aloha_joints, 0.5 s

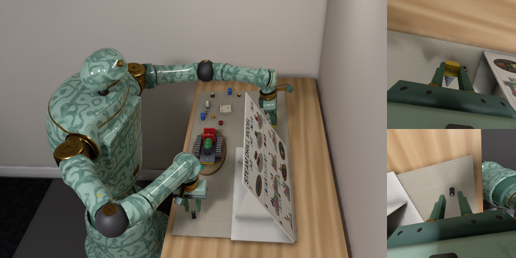R joints 104 44 -95 115 -123 104 -63, 467 -180 65, 0 -1 -100, -98 -18 0, 29. L joints 90 37 -64 65 104 -113 -112, 668 327 84, 18 3 -98, 13 -99 -1, 30. Torso joints 232. Base. Camera 835 -980 1152, -29 71 -64, 95 30 -10
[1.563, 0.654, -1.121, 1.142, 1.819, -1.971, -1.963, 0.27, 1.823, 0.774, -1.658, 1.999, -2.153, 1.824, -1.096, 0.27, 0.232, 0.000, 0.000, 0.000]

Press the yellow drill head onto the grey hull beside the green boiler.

[1.625, 0.838, -1.253, 1.603, 2.029, -2.117, -1.207, 0.00, 1.823, 0.774, -1.658, 2.000, -2.153, 1.824, -1.095, 0.27, 0.232, 0.000, 0.000, 0.000]
